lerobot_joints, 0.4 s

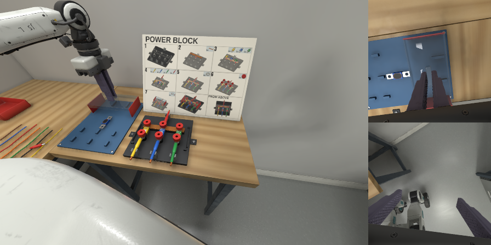R joints 143 68 -106 113 -59 112 -110, 331 -328 186, 0 0 -100, -36 -93 0, 128. L joints -34 106 42 90 -77 97 -63, 412 498 70, -1 0 -100, 96 28 -1, 11. Torso joints 273. Base. Camera 143 35 364, 63 30 -71, 43 -90 0
{"right_j1.pos": 142.7, "right_j2.pos": 67.9, "right_j3.pos": -106.3, "right_j4.pos": 112.7, "right_j5.pos": -58.5, "right_j6.pos": 112.2, "right_j7.pos": -110.3, "right_grip.pos": 100, "left_j1.pos": -34.5, "left_j2.pos": 106.1, "left_j3.pos": 42.2, "left_j4.pos": 90.1, "left_j5.pos": -76.7, "left_j6.pos": 96.8, "left_j7.pos": -62.5, "left_grip.pos": 9, "t1.pos": 272.9, "forward.pos": 0.0, "left.pos": 0.0, "turn_left.pos": 0.0}

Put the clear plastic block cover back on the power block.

{"right_j1.pos": 142.7, "right_j2.pos": 67.9, "right_j3.pos": -106.3, "right_j4.pos": 112.7, "right_j5.pos": -58.6, "right_j6.pos": 112.2, "right_j7.pos": -110.3, "right_grip.pos": 100, "left_j1.pos": -33.4, "left_j2.pos": 106.7, "left_j3.pos": 42.5, "left_j4.pos": 89.5, "left_j5.pos": -76.0, "left_j6.pos": 98.2, "left_j7.pos": -62.7, "left_grip.pos": 0, "t1.pos": 273.0, "forward.pos": -0.2, "left.pos": 0.0, "turn_left.pos": 0.0}
